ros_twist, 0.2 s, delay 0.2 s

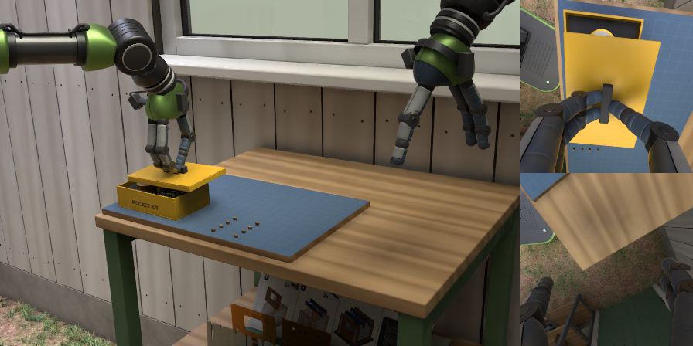R 643 -187 990, 0 0 -100, 100 0 0, 126, tips 0 -75 146, 12 74 147, -12 74 147. L 417 245 897, 4 -1 -100, 90 44 3, 6, tips 0 11 145, 12 -12 146, -12 -12 146. Base. Camera 9 -823 1237, 46 84 -31, 87 -49 -4

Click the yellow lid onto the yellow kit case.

right_twist: {linear: {x: 0.000, y: 0.000, z: 0.000}, angular: {x: 0.00, y: 0.00, z: 0.00}}
right_gripper: {position: 0.126}
right_thumb: {thumb_x: 0.000, thumb_y: 0.000, thumb_z: 0.000}
right_index: {index_x: 0.000, index_y: 0.000, index_z: 0.000}
right_middle: {middle_x: 0.000, middle_y: 0.000, middle_z: 0.000}
left_twist: {linear: {x: -0.006, y: 0.005, z: -0.008}, angular: {x: 0.00, y: 0.00, z: 0.00}}
left_gripper: {position: 0.000}
left_thumb: {thumb_x: 0.000, thumb_y: 0.000, thumb_z: 0.000}
left_index: {index_x: 0.000, index_y: 0.000, index_z: 0.000}
left_middle: {middle_x: 0.000, middle_y: 0.000, middle_z: 0.000}
cmd_vel: {linear: {x: 0.000, y: 0.000}, angular: {z: 0.00}}
